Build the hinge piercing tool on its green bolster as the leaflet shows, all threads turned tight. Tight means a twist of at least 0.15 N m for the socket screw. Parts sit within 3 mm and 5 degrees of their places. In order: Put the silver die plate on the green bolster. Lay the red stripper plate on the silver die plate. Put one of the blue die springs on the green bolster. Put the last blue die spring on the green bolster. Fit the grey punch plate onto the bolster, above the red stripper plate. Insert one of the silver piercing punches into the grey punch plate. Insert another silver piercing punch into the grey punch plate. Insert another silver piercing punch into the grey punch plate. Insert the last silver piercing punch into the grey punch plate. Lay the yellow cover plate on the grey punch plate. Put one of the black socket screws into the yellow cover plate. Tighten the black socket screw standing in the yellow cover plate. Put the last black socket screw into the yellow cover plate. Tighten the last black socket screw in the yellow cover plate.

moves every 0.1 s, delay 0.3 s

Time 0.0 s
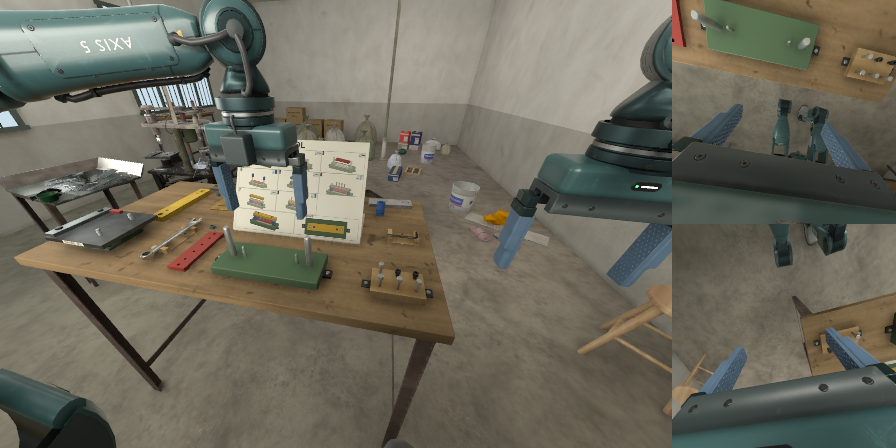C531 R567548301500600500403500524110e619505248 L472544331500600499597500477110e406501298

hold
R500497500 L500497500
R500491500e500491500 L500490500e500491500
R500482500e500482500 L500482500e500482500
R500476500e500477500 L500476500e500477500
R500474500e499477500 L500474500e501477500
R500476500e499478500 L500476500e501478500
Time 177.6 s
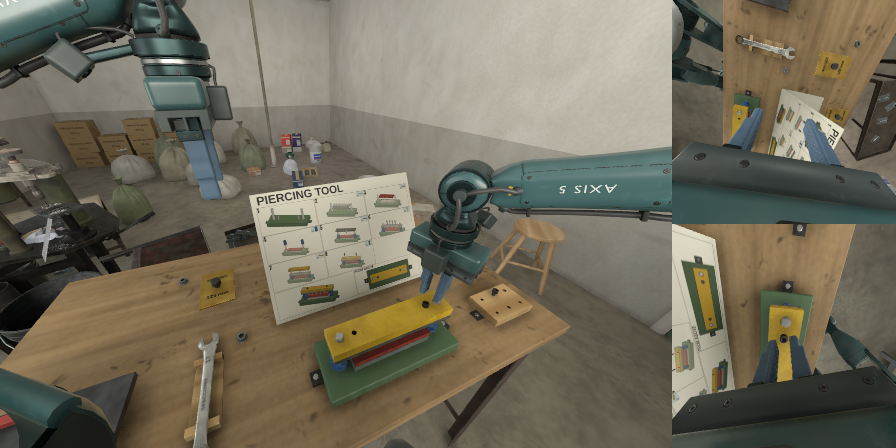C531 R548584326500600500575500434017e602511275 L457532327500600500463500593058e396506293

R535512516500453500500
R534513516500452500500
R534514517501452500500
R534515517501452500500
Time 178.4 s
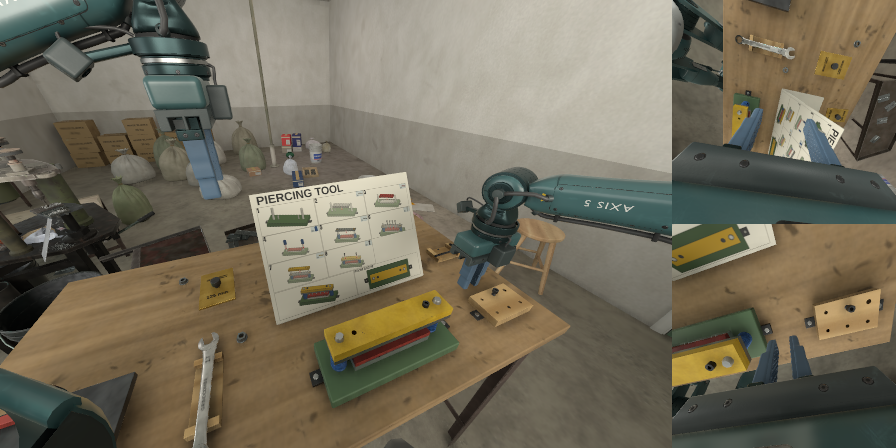C531 R575594338500600500587500550017e611526274 L457532327500600500463500593058e396506293

R528513514500460500500e498512505
R523511511500467500500
R516507508501476500500
R510504505501485500500
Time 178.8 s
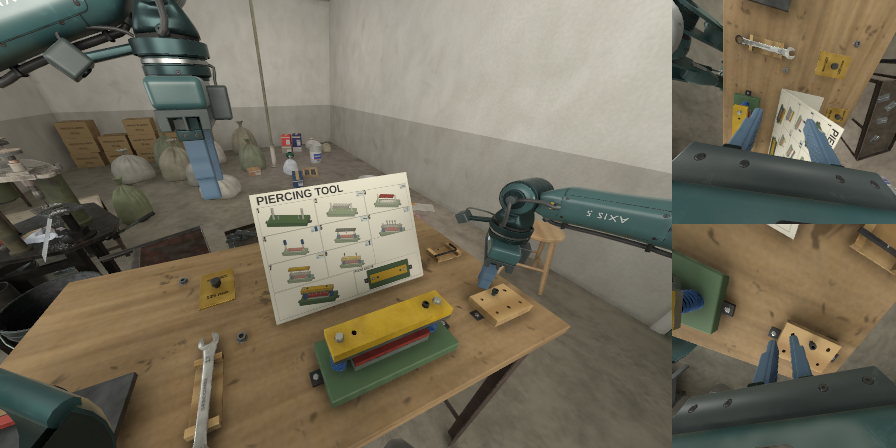C531 R589600345499600500537501593017e612532275 L457532326500600500463500593058e396506293

R505502503501493499500
hold
hold
hold
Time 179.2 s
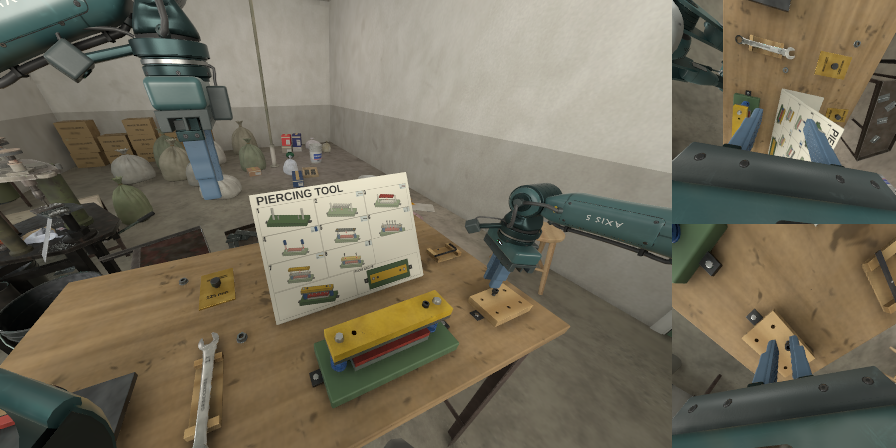C531 R595603348499600500507500600017e611534276 L457532327500600500463500593058e396506293

hold
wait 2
R507501499500500500511
R514504499
R514510499
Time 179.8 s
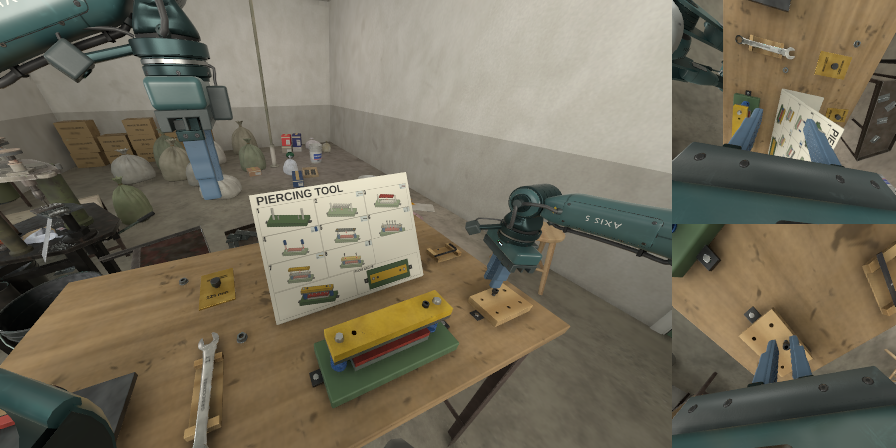C531 R595603348500600500506500600017e611534276 L457532327500600500463500593058e396506293

R508515500
R503516500
R501514500
R500508500
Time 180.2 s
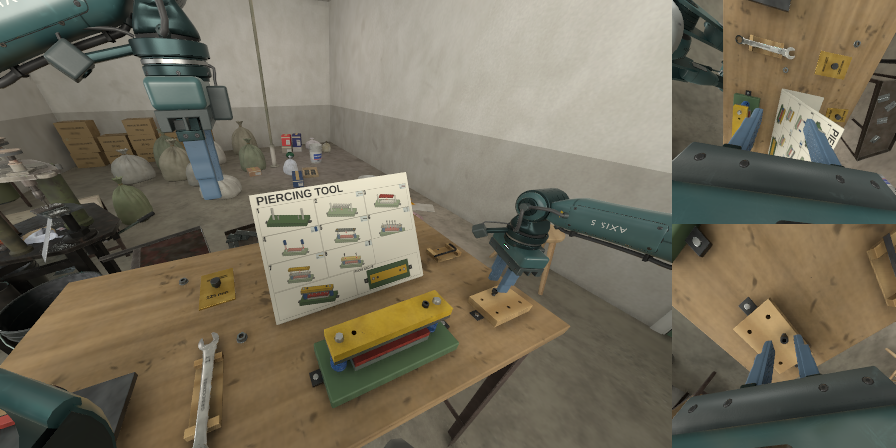C531 R600608348500600500506500600028e612537275 L457532327500600500463500593058e396506293

hold
hold
R500500500499500501472
hold
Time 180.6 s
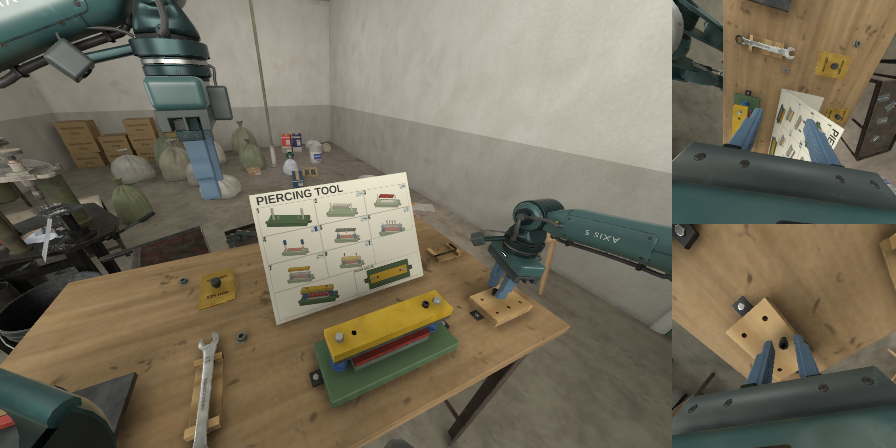C531 R600611348500600500506500600028e612538275 L457532327500600500463500593058e396506293

R500500500500500500500
hold
R500500500
hold
R500499500
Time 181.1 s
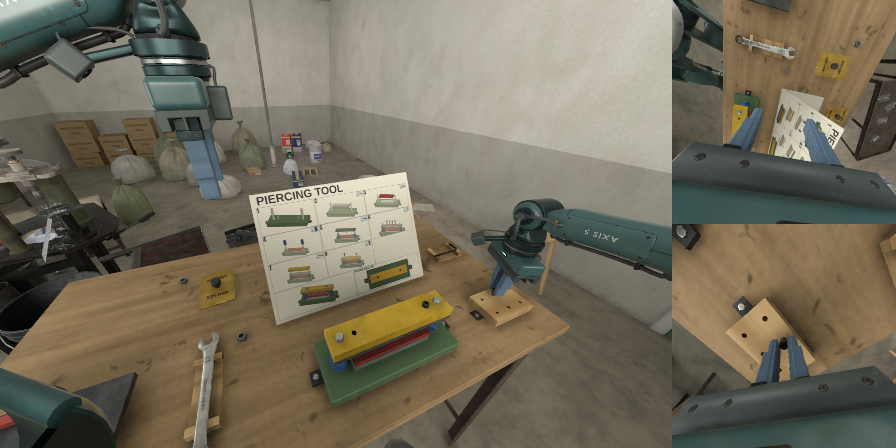C532 R600611348500600500506500600011e612539275 L457532327500600500463500593058e396506293

R500491500
R499482499500499500500
R496474498500497500500
R491471496500493500500
R482475492500486500500
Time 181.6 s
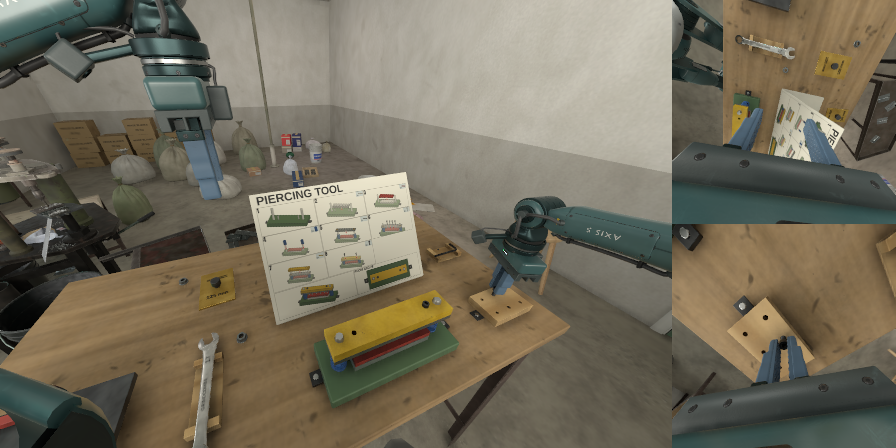C532 R600607348500600500505500600011e612537275 L457532327500600500463500593058e396506293

R472481488500479500500
R462482484500471500500
R455480481500465500500e499485497
R450477479500462500500
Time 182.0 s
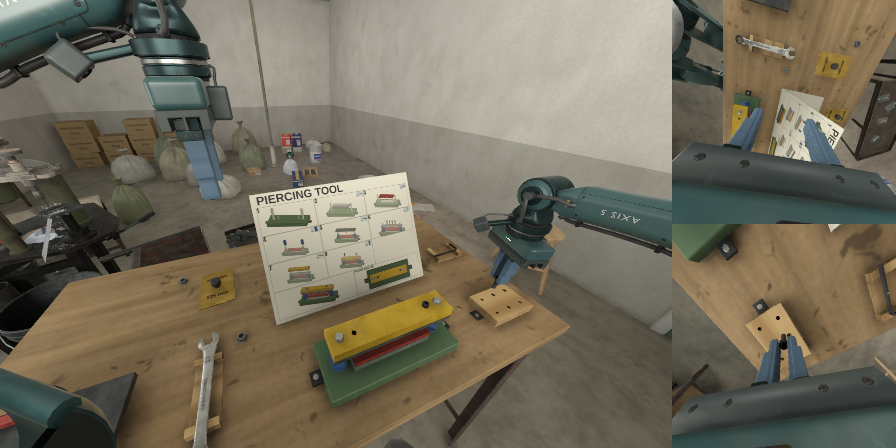C531 R593597345500600500486500599011e614532273 L457532327500600500463500593058e396506293

R448476478499461500500
R448477478499460500500
R449479478500461500500
R454483480500465500500
